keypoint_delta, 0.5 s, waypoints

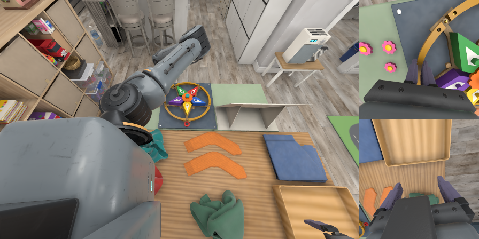R 478 558 -188, 14 99 3, 5 2 -100, 94. L -105 728 613, 0 100 0, 94 0 -34, 14. Base. Head 86 63. Camera 780, 0 89 45, 100 0 0

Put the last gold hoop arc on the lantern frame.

R500500500 L501513500487499506513499496
